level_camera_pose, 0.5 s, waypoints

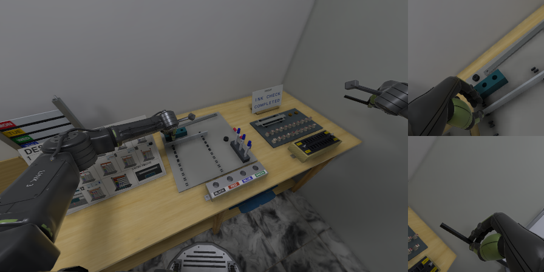R 618 312 454, 40 84 36, 63 -54 56, 0, tips 15 41 124, 24 54 126, 6 54 125, -10 43 56, -22 42 51. L -167 567 529, -1 100 -1, 40 0 -92, 12, tips 15 -33 125, 23 -60 125, 6 -60 125, -10 -40 66, -22 -39 59. Base. Head 1 47. Camera 653, 0 73 68, 100 0 0
R655578363540584536563446556000t500500500i500500500m500500500r500500500l500500500 L458642382499600499540500408012t500500500i500500500m500500500r500500500l500500500 B500500500 E500500

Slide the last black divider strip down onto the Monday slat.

R654578363540584536563446556000t510550463i492472484m498475483r500499500 L458642382499600499540500408011t500499499m500501500r500500499 E501500
